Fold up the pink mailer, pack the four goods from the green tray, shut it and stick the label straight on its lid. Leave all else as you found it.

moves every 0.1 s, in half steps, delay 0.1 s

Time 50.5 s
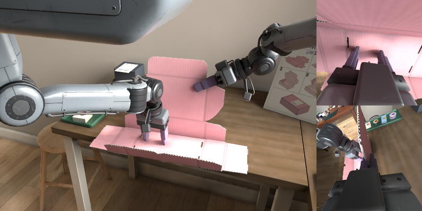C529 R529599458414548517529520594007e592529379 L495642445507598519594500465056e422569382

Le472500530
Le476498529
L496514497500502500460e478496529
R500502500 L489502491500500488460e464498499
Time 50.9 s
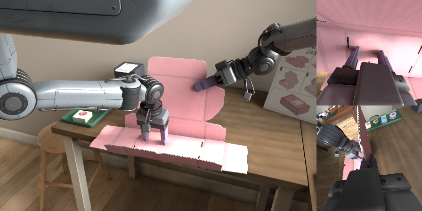C529 R529599458414548517529520594007e592529379 L495642445507598519594500465056e416568389

R500504500 L478482483503500473460
R500504498498500500500 L454468488507504463500
L436460504513510458500
L418466519517514461460
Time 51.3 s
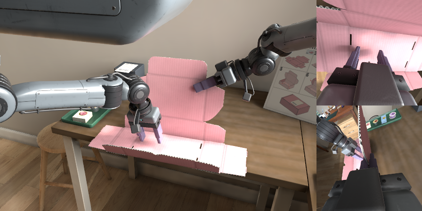C529 R529599458414548517530521593007e591529379 L490639443524595521592485464046e405568380

L408474524517516463468
L412478534515514464500
L417480543513508464500e430474503
L429484560507498463500
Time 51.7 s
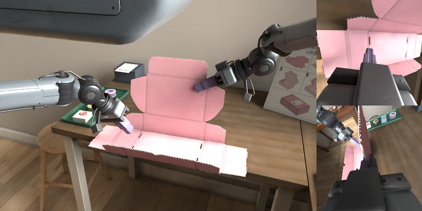C529 R529599458414548517530521593007e591529379 L472632448551581528580465452000e388563369

L439490576499490460500
L465496585495486462500
L489502588492484469500
L522512580491486477500
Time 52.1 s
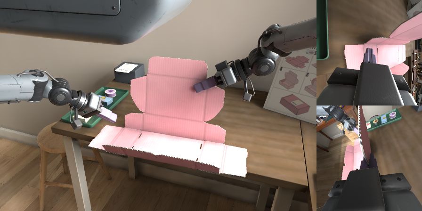C529 R529599458414548517530521593007e591529379 L459630464570563532570445455000e382561376

L551518570490488485500
L570522543493492493500
L578520514
L548512480501498506500
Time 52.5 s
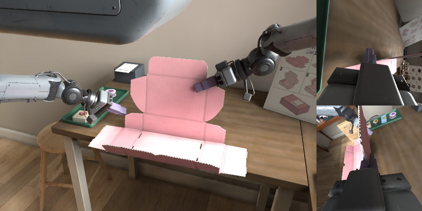C529 R529599458414548517530521593007e591529379 L468633479575556535566433465000e393565389

L502498453502498514500
L478492436505498520500
L481488432505498524500
L501488431505498526500
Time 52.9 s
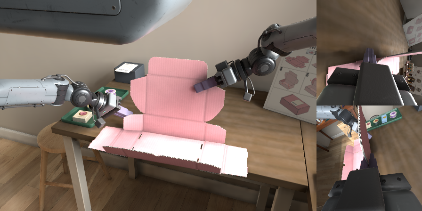C529 R529600458414548516529521593007e591529379 L472634470570562537572440465000e393565381

L518490435508496527500
L535494443508496529500
L551496455508496531500
L561498474509494535500
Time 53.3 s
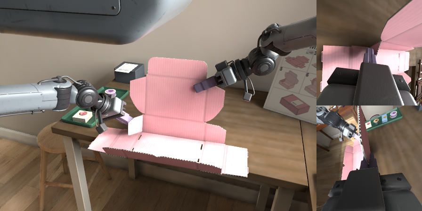C529 R529600458414548515529522593007e591529380 L475631456555573542583458465000e393564366

L569500487511494537500
L565502502508498527500
L552504515504500516500
L524492511499498506500
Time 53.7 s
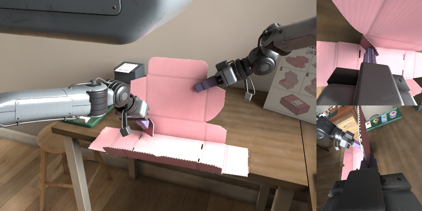C529 R529599458414549516529521593007e591529379 L489631453535581548592481466000e405567367

L497474492492496501500
L470456470486492498500
L454444454481488496500
L438456439483482490500
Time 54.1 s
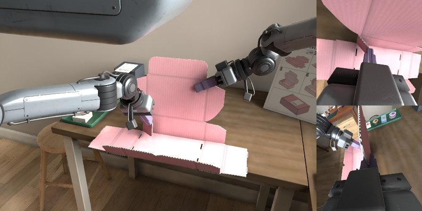C529 R529599458414548517530521593007e591529379 L489626451532584544593481470000e406567366

L426480427484474484500
L417496420486470482500
L415498418489468481500
L429500433492472483500
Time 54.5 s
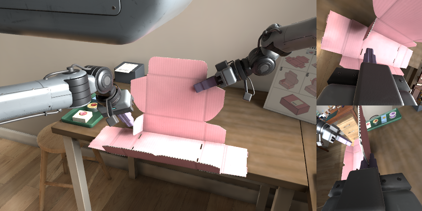C529 R529599458414548517530521593007e591529379 L473620436533586539594468490000e399559345

L447500450492480487500
L472500473495490493500
L491500489
L500500500
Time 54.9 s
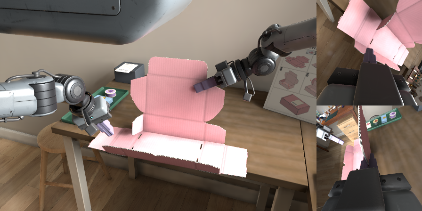C529 R529600458414548516530521593007e591529379 L461620424535585540591459506000e393548330

hold
hold
L488506487500496498500
L472514469495492495500
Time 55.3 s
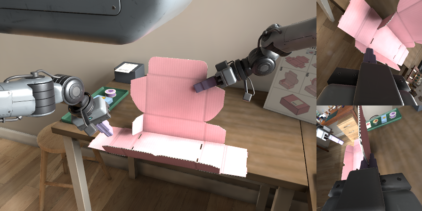C529 R529600458414548516530521593007e591529379 L461620424535585540591459507000e393548330

L469538464493490493500
L481564474495488493500
L497574490495490495500
L509568505496494497500
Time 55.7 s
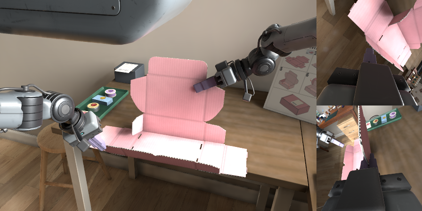C529 R529600458414548517530521593007e591529379 L456630417536584539588455516000e391545327

L514534526496492497500
L514492547494490497500
L523470553489488495500
L535466550485484494500
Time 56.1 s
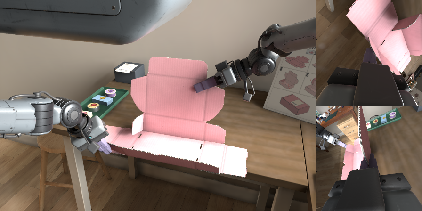C529 R529599458414548517530521593007e591529379 L459634425536585538585453524000e396550332

L551468538485482494500
L561476522485482494500
L561486506487486496500
R498502498 L554494493492492497500
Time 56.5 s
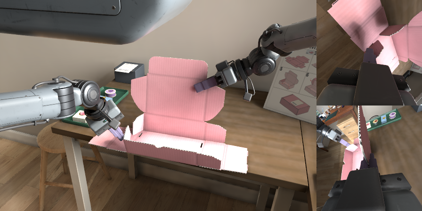C529 R529599458414548517530520593007e591529379 L470628432535588533579453540000e406556337

L535498489
hold
L502500498500500500500
hold
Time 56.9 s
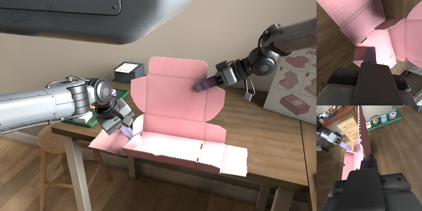C529 R529599458414548517530521593007e591529379 L476628430536588531578454543000e410557338

hold
hold
L480494505502488498500
L457486508503474494500e492482471
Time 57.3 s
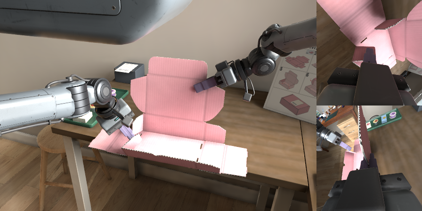C529 R529600458414548516530521593007e591529379 L476628430535588532577453544000e411557338

L432480507504460487500
L418484507508452483540
L420508492512452480540
L428536475513456478540
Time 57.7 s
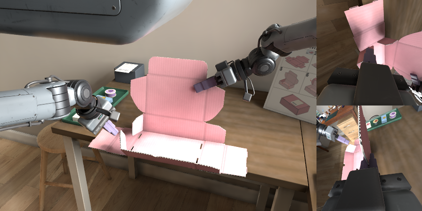C529 R529599458414548517530521593007e591529379 L461625432532583547554444562000e410551329

L435554462515462478540
L436562458515464478540
L440566459515464476540
L447568465515466476540e492500501
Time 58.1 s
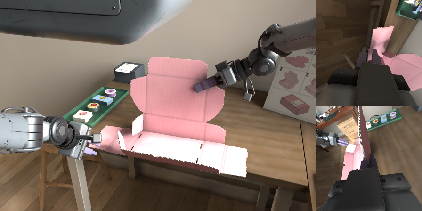C529 R529600458414548517530521593007e591529379 L446637424529571564524430567026e409543320

L467576480514472480540e487524526
L488584498512478482540e506544546
L506578517508484485532
L512562531505488489500
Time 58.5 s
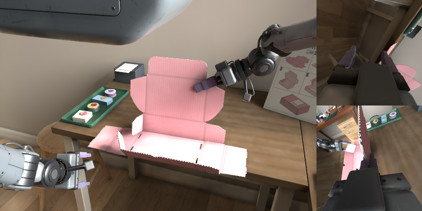C529 R529600458414548517530521593007e591529379 L440654421525560576499422563084e409548325

L516536546
L517508554
L514472543
L507444521498500500500
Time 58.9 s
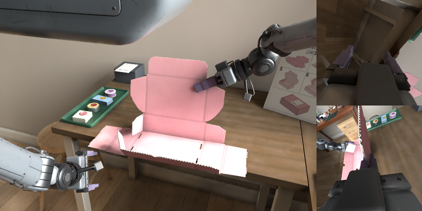C529 R529600458414548517530521593007e591529379 L444660431524558578494421561094e414556335

L506428503e477472463
L512424496498498498500e473468461
L523424493496498497500e487468461
L539428489494498497500e492470467
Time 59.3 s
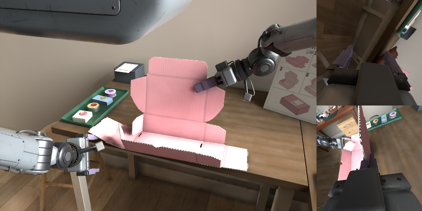C529 R529600458414548516529521593007e591529379 L446644432524560577493423563094e411551328

L551436485494496499500e497476474
L560446484494498499500e498486484
L570460481496498499500e497496494
L574472478496498499500e497506506
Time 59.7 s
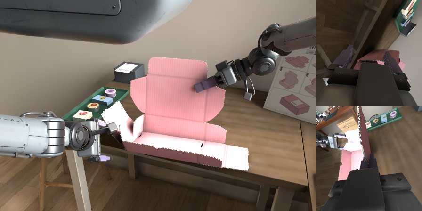C529 R529600458414549516529521593007e591529379 L457631428523563574490426566094e410545322

L570484479496498499500e505510509
L559490486496498499500e511512511
L537496491e509508509
hold
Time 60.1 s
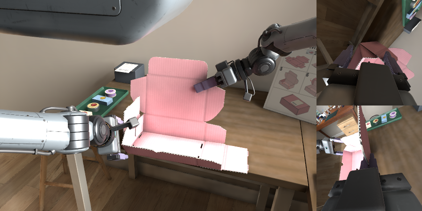C529 R529600458414548516529521593007e591529379 L471627424523565572487428569094e411547323

hold
hold
hold
Le476512517
Le454522534
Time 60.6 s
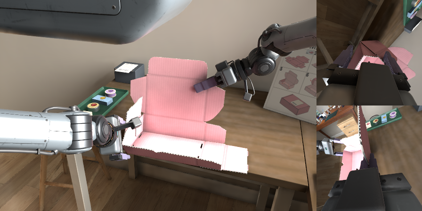C529 R529600458414548516529521593007e591529379 L471627424523565572487428569094e411547324

Le449526541
Le451524545
Le456522548
L502498502498500500500e462520547
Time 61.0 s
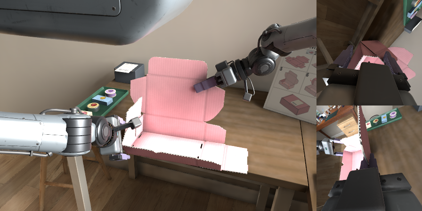C529 R529600458414548516529521593007e591529379 L471627424523565572487428569094e401552332

L502494500492500501500e482512529
L502488500486500504500e501504506
R498500496502502498500 L504482501480498505500e516504498
R497500492506500497500 L507480507476498505500
